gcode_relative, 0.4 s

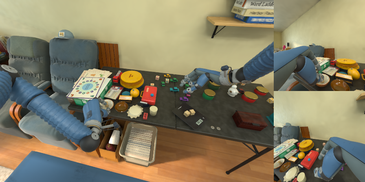R 771 -164 264, -14 63 -76, 98 22 0, 26, tips 27 39 197, 28 111 200, 11 70 119, -18 65 106. L 578 342 160, 72 -1 -69, -52 -68 -52, 7, tips 26 -51 198, 29 -98 200, 11 -70 120, -19 -65 106. Camera 104 20 765, 74 16 -66, 21 -98 0

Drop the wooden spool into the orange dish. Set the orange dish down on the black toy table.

M2
